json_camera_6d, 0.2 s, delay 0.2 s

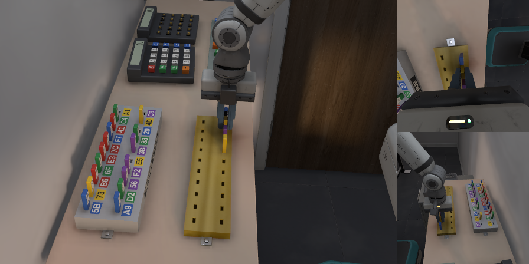R 59 -21 1042, -3 79 62, 100 6 -3, 10. Camera 636, 3 -79 -62
{"arm": {"position": [0.059, -0.021, 1.042], "rotation": [0.064, -0.615, 0.786, 0.998, 0.063, -0.031], "gripper": 0.010}}

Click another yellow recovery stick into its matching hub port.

{"arm": {"position": [0.059, -0.026, 1.038], "rotation": [0.064, -0.615, 0.786, 0.998, 0.063, -0.031], "gripper": 0.000}}
